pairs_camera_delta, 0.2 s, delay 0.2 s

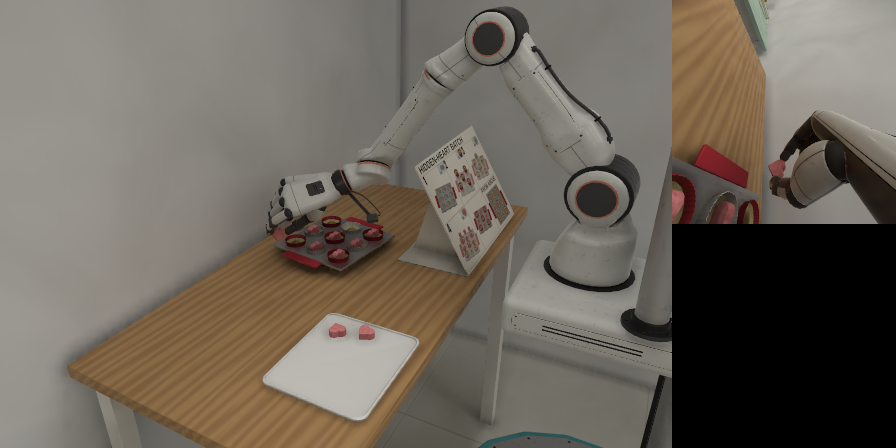R -141 14 1392, -52 51 68, -79 2 -61, 15, tips 21 41 176, 21 94 178, 9 62 97, -14 58 87, -31 57 78. Base. Camera 1558, -4 -91 -42

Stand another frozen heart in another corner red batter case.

position x=+31 y=-17 z=+55 rotation rx=+12.9 ry=-8.8 rz=-11.4 grip=-15 thumb thumb_x=+0 thumb_y=+3 thumb_z=+0 index index_x=+0 index_y=-3 index_z=+0 middle middle_x=+0 middle_y=+0 middle_z=+1 ring ring_x=+0 ring_y=+0 ring_z=+0 little little_x=+0 little_y=+0 little_z=+0 | base forward=+0 left=+0 turn_left=+0.0
